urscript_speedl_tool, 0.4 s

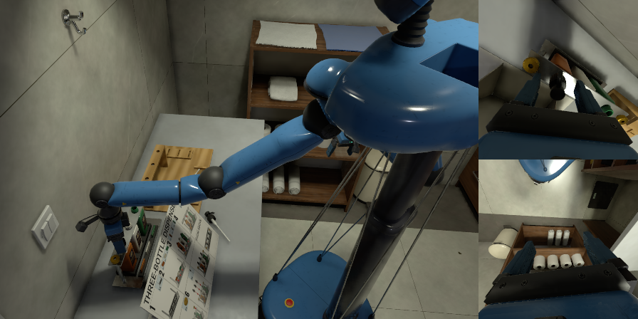R 473 1020 1179, -14 97 20, -97 -9 -22, 94. L -371 983 672, 0 100 0, -34 0 94, 66. Base. Camera 1979, 2 67 74, 100 -2 0

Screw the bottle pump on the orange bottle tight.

speedl(in_tool([0.000, 0.000, 0.000, 0.00, 0.00, 0.00]), a=5) # right
rq_move(0) # right
speedl(in_tool([-0.001, -0.002, -0.012, 0.00, 0.00, -0.04]), a=5) # left
rq_move(30) # left
set_base([0.000, 0.000, 0.000])
